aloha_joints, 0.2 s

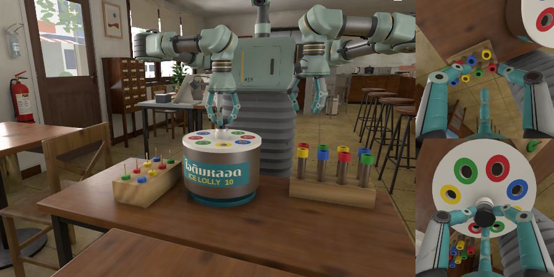R joints 96 27 -90 111 -120 111 44, 441 -84 965, 0 0 -100, -100 -8 0, 34, tips 0 -25 145, 21 11 145, -21 14 145. L joints 100 44 -86 124 -117 117 -47, 399 180 1009, 0 0 -100, 2 -100 0, 56, tips 0 36 146, 31 -18 147, -31 -18 146. Torso joints 339. Base. Camera 1276 108 1129, -93 -26 -25, -27 96 -1
[1.749, 0.766, -1.495, 2.159, -2.043, 2.045, -0.829, 0.39, 0.000, 0.036, 0.146, 0.031, -0.018, 0.147, -0.031, -0.018, 0.146, 1.675, 0.471, -1.572, 1.941, -2.097, 1.931, 0.760, 0.24, 0.000, -0.025, 0.145, 0.021, 0.011, 0.145, -0.021, 0.014, 0.145, 0.339, 0.000, 0.000, 0.000]

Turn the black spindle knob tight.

[1.749, 0.767, -1.495, 2.159, -2.043, 2.044, -0.830, 0.40, 0.000, 0.036, 0.146, 0.031, -0.018, 0.147, -0.031, -0.018, 0.146, 1.616, 0.464, -1.493, 1.936, -2.174, 2.027, 1.347, 0.13, 0.000, 0.004, 0.128, -0.014, -0.008, 0.119, 0.014, -0.010, 0.117, 0.339, 0.000, 0.000, 0.000]
